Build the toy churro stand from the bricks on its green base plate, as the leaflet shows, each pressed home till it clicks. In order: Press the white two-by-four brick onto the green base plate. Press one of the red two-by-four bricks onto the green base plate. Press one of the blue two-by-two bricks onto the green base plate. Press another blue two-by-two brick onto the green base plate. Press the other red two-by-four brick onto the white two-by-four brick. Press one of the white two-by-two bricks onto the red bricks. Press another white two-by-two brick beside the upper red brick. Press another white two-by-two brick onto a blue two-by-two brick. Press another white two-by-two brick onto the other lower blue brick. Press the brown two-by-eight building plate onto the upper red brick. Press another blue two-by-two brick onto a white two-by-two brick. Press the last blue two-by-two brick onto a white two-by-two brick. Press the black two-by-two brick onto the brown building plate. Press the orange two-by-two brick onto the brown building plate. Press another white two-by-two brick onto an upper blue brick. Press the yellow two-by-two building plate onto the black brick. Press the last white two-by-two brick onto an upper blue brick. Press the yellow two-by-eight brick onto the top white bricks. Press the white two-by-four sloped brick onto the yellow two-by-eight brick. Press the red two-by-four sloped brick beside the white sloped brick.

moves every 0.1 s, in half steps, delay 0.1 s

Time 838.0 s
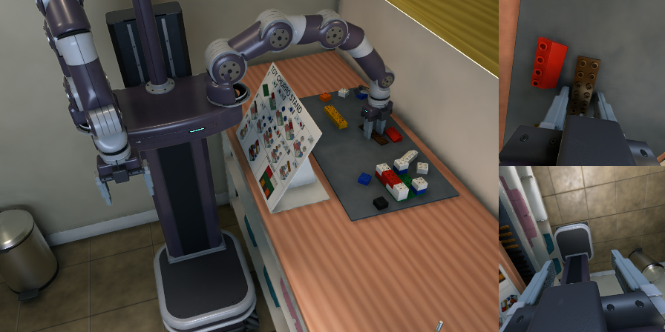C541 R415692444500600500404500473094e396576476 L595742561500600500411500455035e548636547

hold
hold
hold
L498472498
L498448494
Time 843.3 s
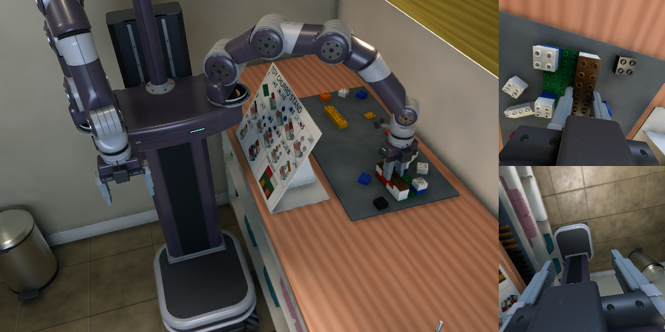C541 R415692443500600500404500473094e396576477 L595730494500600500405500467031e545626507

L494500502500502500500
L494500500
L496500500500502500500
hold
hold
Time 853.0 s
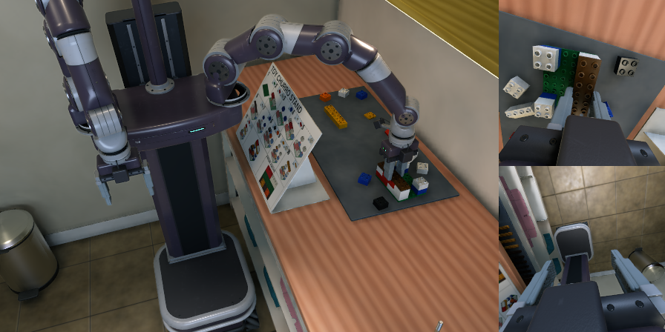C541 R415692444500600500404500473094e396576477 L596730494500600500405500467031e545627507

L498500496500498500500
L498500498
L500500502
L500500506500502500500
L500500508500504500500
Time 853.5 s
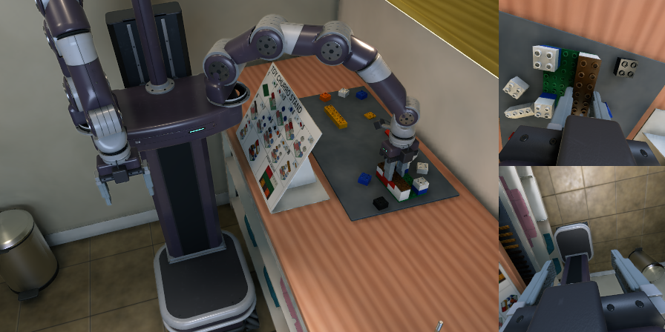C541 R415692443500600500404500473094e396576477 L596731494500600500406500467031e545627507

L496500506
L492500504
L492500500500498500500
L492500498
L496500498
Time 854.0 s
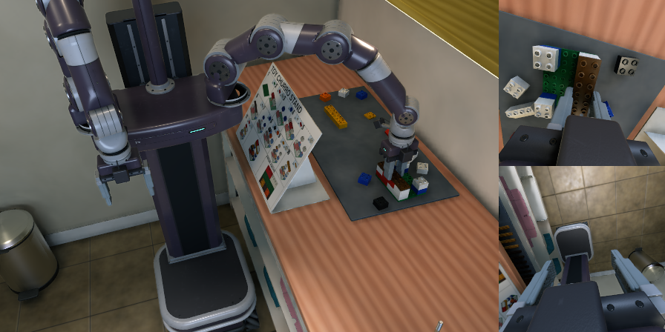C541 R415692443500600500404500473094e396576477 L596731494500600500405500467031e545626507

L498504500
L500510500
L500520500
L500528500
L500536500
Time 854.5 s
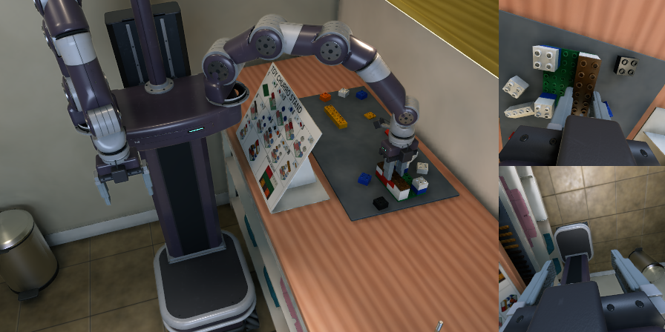C541 R414691444500600500404500473094e396576476 L595731494500600500406500467031e546627507

L500538500
L498536500
L498522500
L498510500
L498506500
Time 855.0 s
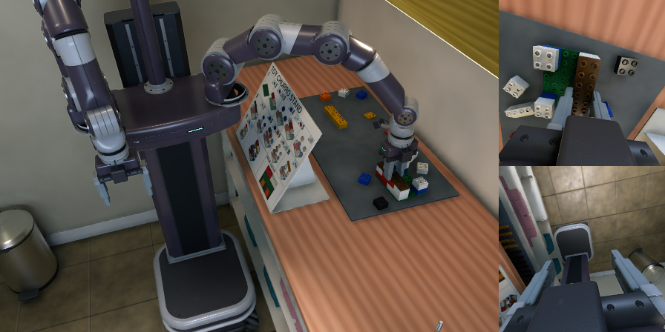C541 R414692444500600500404500473094e396576476 L595731494501600500406501467031e546627507

hold
hold
L498500500
L498496500
L500498500
L502500500500498500500
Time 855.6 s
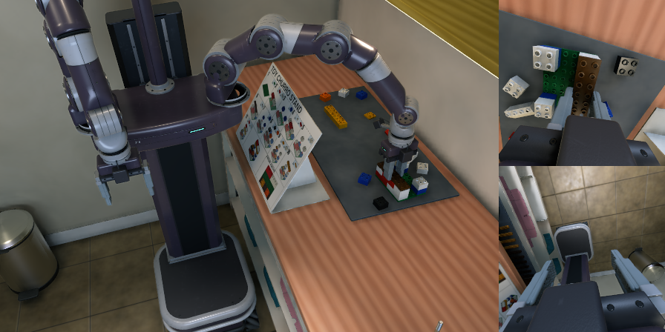C541 R415692443500600500404500473094e396576477 L595731494500600500406500467031e545626507

L500500502
L498500506
L494500506500502500500
L492500504
L492500500
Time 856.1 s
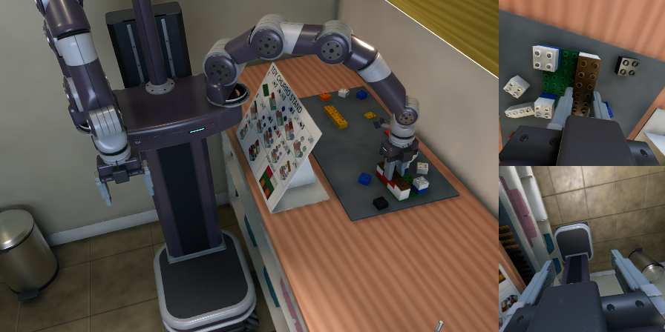C541 R415692443500600500404500473094e396576477 L596731494501600500406500467031e545626508

L492500498500502502500
L496500496500500502500
L500500496500498500500
L500500498
L500504502500500500500
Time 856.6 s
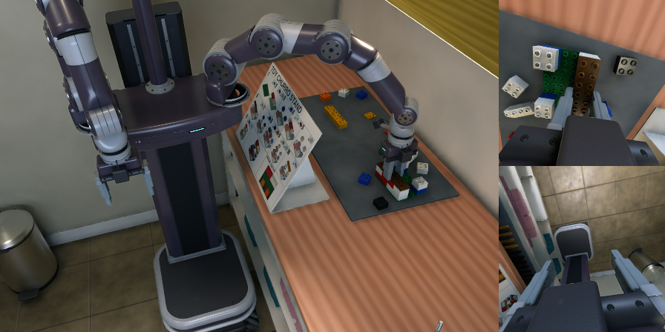C541 R415691444500600500404500473094e396576477 L595731494500600500406500467031e545626507

L500512502
L500520502
L500530502
L500538502
L498540502
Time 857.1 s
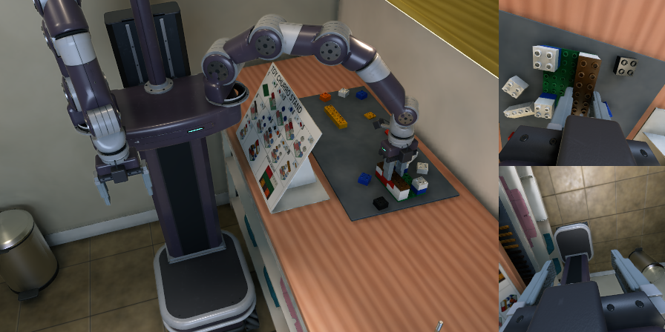C541 R414692444500600500404500473094e396576476 L595731494500600500406500467031e546628507

L498538502
L498524502
L498510502
L498506502
hold
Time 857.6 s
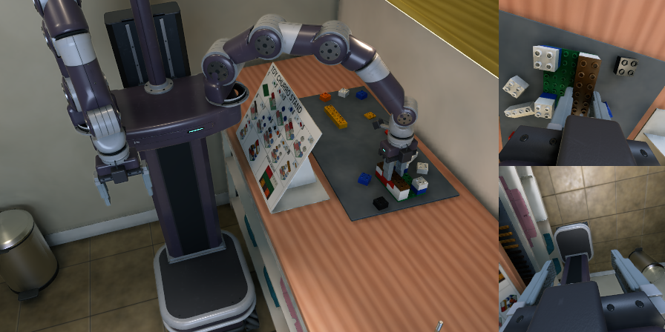C541 R414692443500600500404500473094e396576476 L595731494501600500406501467031e545627507

hold
L498498500500500500500
hold
hold
hold
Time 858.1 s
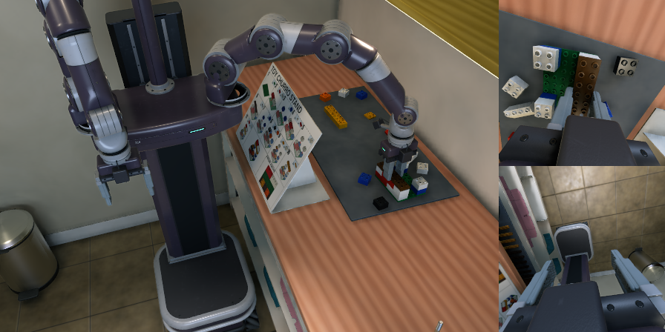C541 R415692443500600500404500473094e396576477 L595731494501600500406501467031e545626507

L498498502500500500510
L498498502500500500506
hold
hold
hold
hold
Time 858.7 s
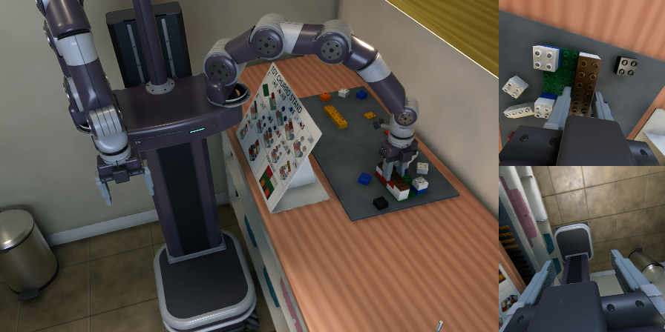C541 R415692443500600500404500473094e396576477 L595731494501600500406501467037e545626507

L498488502
L498480502500500502500
L498476502
L498480502
L498486502
hold
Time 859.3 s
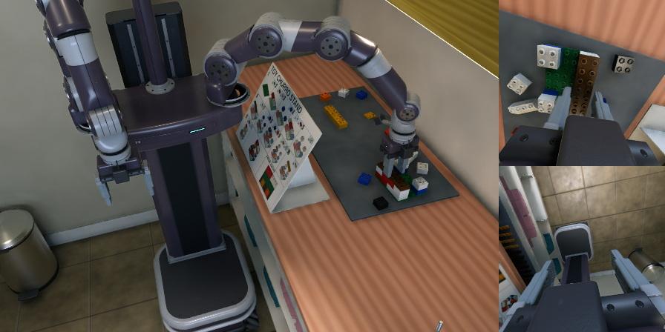C541 R415692443500600500404500473094e396576477 L595727494500600500406500467037e545624508

hold
hold
L498498500500500500463
hold
hold
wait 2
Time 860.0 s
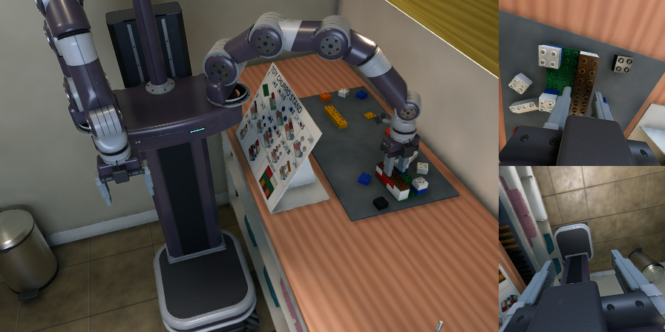C541 R415692443500600500404500473094e396576477 L595726494500600500406500467022e545623508

hold
L496502500
L496510500
L496516500
L498520500
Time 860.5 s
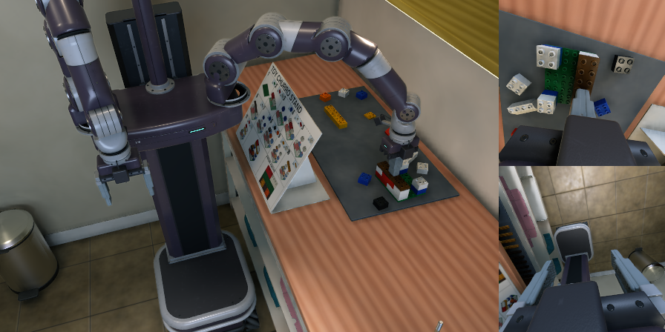C541 R415692443500600500404500473094e396576477 L595728494499600500406499467000e545624508

L498524500
L498532500
L498536500500500500500
L498540500
hold
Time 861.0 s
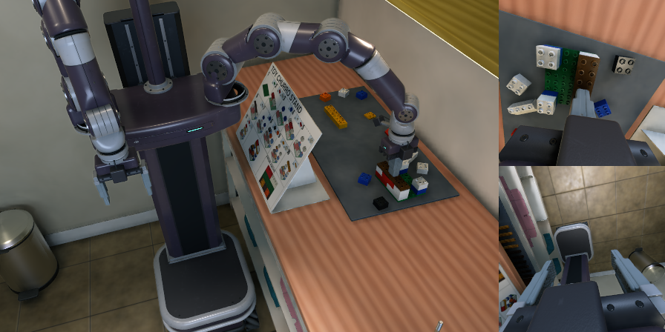C541 R414692444500600500404500473094e396576476 L595728494501600500406501467000e545626507

hold
hold
L498542502504500504500
L498544502508500506500
L498544502508500506500
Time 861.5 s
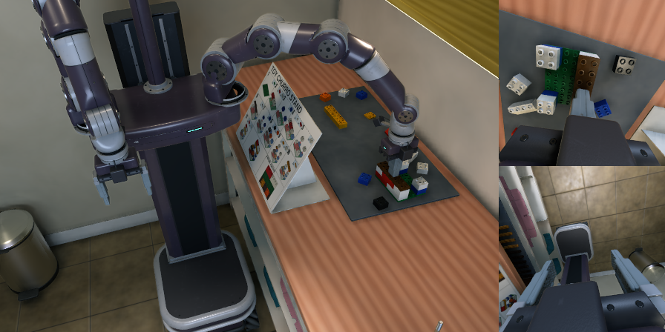C541 R414692444500600500404500473094e396576476 L595729494501600502406501467000e545626507

hold
hold
L498544500492500500500
L498544502486500497500
L498544502490500498500
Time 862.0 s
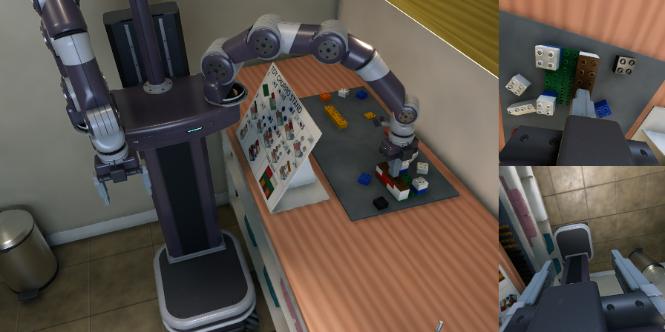C541 R414692444500600500404500473094e397576476 L595729494501600499406501467000e546627507

hold
hold
hold
L498508500502500504500
L498480500506500504500
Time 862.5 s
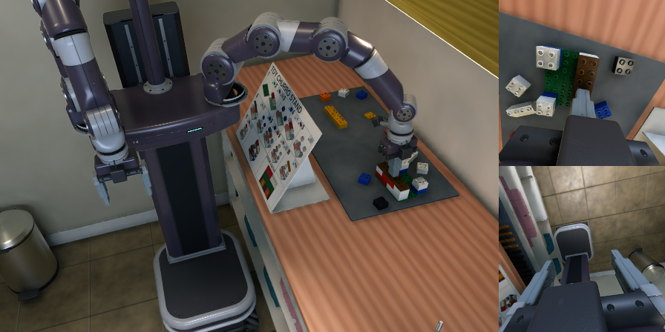C541 R414692444500600500404500473094e397576476 L595729494502600497406501467000e545626508

L500472500506500502500
L498476500502500500500
L490490502
hold
L498498504500500500540
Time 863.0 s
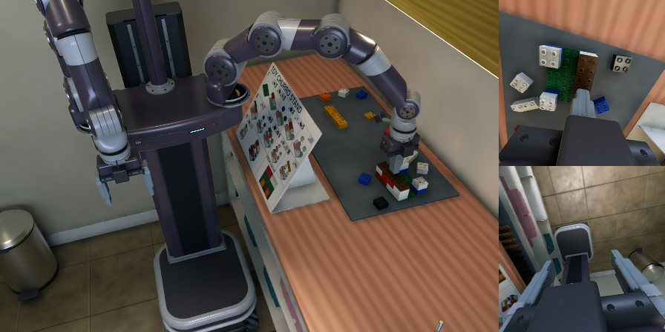C541 R415691443500600500404500473094e396576477 L595725494500600500406500467000e544622508

L502496512500496500540
L501492526500490498534
L498490550498478496500
L497490574498470496500
L498492586498466496500
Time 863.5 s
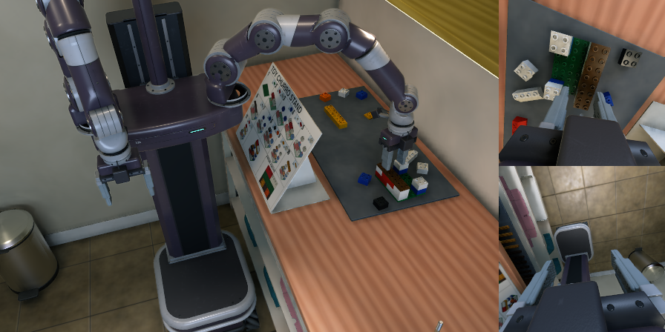C541 R415692443500600500404500473094e396576477 L596724501502600499410501457043e544620511

L500494590500464496500
L502496590500462494500
L500500590500462494500
L498502590500464496500
L500500590500464496500
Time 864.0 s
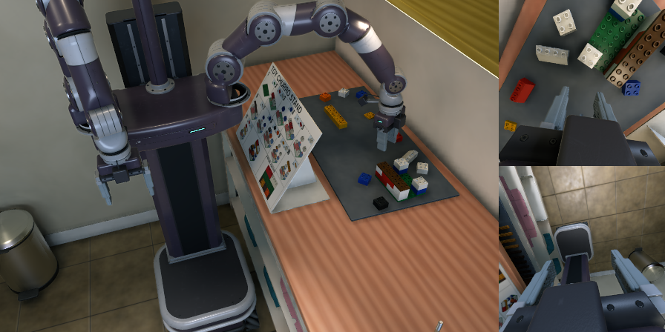C541 R415691443500600500404500473094e396576477 L596723525506600499429504430043e543616524

L500500590500464494500
L500502590498464494500
L500504590498462496500
L500504590500462496500
L500504590500464496500
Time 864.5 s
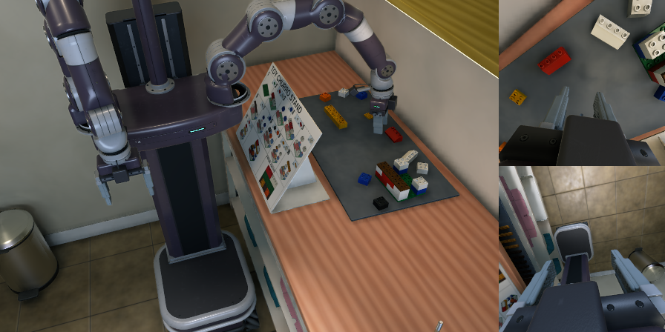C541 R415691444500600500404500473094e396576477 L596724548510599500456505410043e543616538

L500502590500464494500
L500504590500462494500
L502504590500462494500
L500506588500464496500
L500506590500464496500
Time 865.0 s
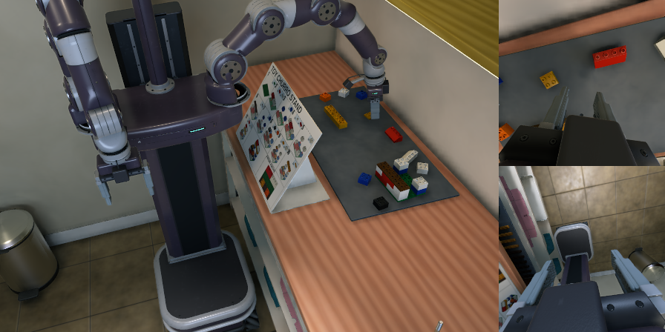C541 R415691444500600500404500473094e396576477 L596726572514599503489505401043e541620551

L500506588500464494500
L502506588500462494500
L500506588500462494500
L500508590500464494500
L500508590500464494500
